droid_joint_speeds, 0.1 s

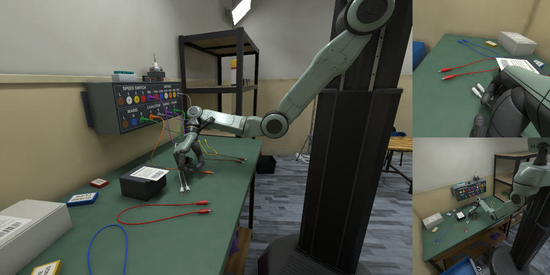R joints 68 28 72 45 -102 -49, 420 -409 837, 1 44 -90, 100 -1 1, 10, tips 22 35 129, 24 77 131, 8 52 89, -13 48 80. Torso joints 636. Base. Camera 868 90 1173, -69 -67 -28, -69 73 -3

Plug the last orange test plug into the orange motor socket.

[0.22, -0.12, 0.16, -0.09, -0.25, -0.25, 0.91, 0.000, 0.000, 0.000, 0.000, 0.000, 0.000, 0.000, 0.000, 0.000, 0.000, 0.000, 0.000, 0.000, 0.000, 0.000, 0.00]
